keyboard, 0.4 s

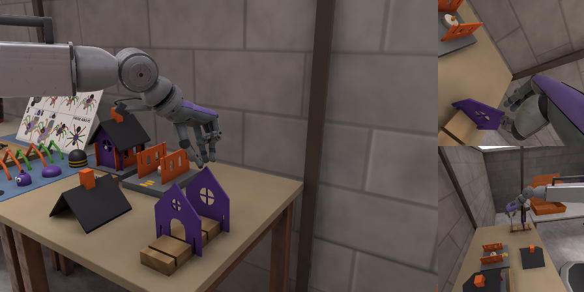R -33 249 679, 32 93 -16, 53 -4 85, 15, tips 16 32 122, 24 62 123, 6 63 123, -8 31 78, -18 32 71. Base. Camera 1192, 0 31 95, 100 1 0

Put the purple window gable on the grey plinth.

> f26
